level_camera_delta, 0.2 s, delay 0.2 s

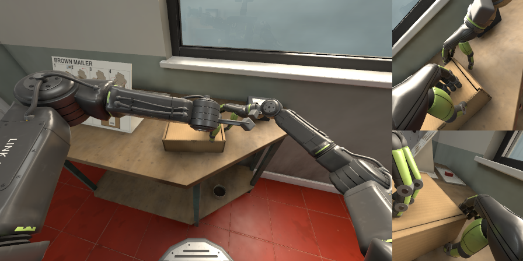R 107 418 494, -50 87 4, -59 -38 71, 68, tips 15 5 124, 21 88 126, 4 88 125, -12 89 122, -27 90 109. L 64 375 367, 3 99 10, -24 10 -96, 31, tips 15 -27 123, 21 -73 126, 4 -74 125, -13 -70 122, -27 -72 110. Base. Head 0 44. Camera 460, 0 69 73, 100 0 0

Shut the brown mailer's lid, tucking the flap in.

R531463513502504500477t500513500i500489500m500488500r500489500l500489500 L494481503499502501511t500509502i500498500m500499500r500494500l500494500 B500500500
